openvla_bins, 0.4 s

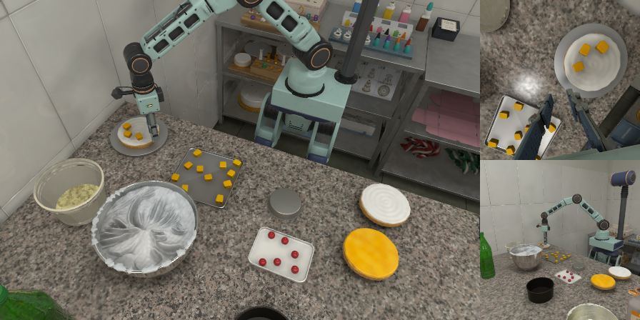R -290 -95 1133, -4 65 76, -38 -71 59, 33. Base. Camera 1784, 3 -65 -76

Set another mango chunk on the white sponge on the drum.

195 164 115 127 153 158 66 128 128 128
